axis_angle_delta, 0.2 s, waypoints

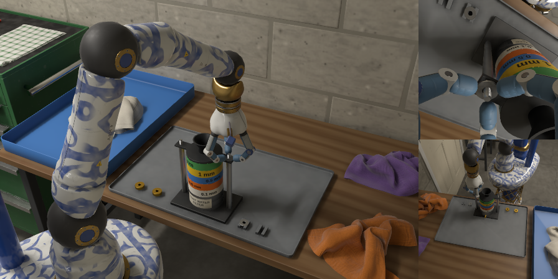R 471 39 180, 0 0 -100, -40 92 0, 22, tips 0 -20 133, 16 9 132, -16 9 132. Base. Camera -129 -690 912, 49 65 -58, 79 -61 -3

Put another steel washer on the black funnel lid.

position: 0.0 0.0 0.0; gripper: 3.0; thumb: 0.0 -0.4 0.0; index: 0.4 0.3 0.1; middle: -0.4 0.2 0.1
base: 0.0 0.0 0.0
